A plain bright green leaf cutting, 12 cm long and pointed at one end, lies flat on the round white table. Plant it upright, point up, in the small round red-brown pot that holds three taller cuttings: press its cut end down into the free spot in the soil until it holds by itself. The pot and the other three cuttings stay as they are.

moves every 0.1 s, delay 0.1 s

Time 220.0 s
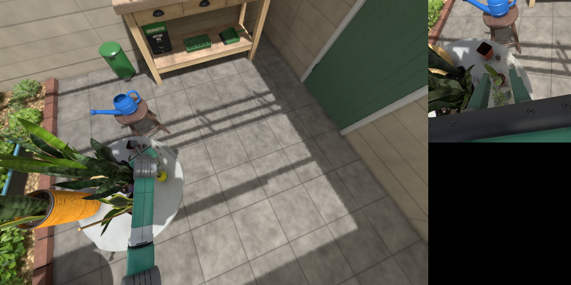C569 R410674308454571554576500565033e449630191

R498500499
R498500498
R498500499
R497500499
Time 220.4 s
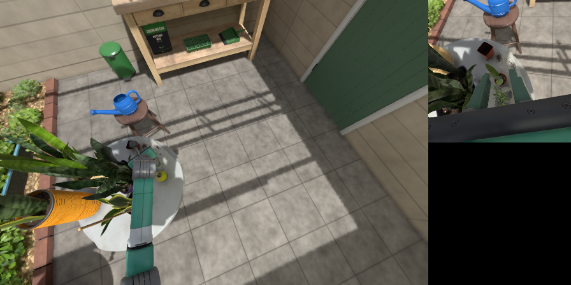C569 R409674307454571554576500565033e449630190

hold
R498500499
R498500499
hold
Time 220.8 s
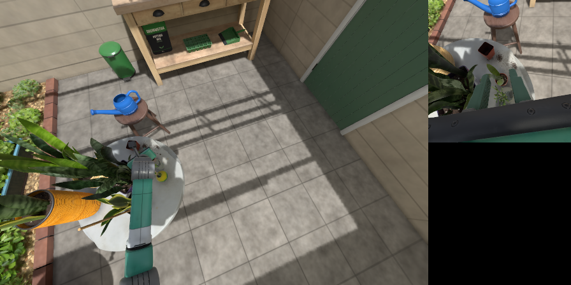C569 R408674307454571554576500565033e448629190

R499500499
R498500499
hold
R499500499
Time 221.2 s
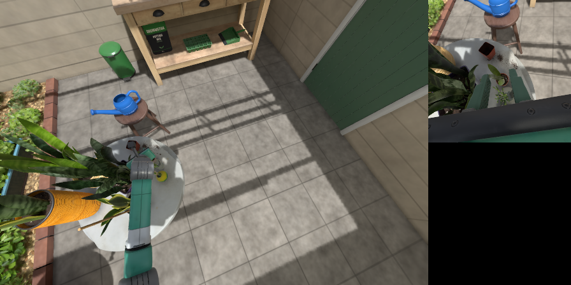C569 R407674307454571554576500565033e448629190

hold
hold
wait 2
R499500500
hold
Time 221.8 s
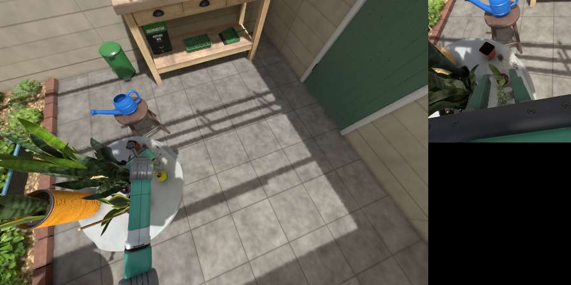C569 R407674307454571554576500565033e448629190

R499500499
hold
hold
R501499500
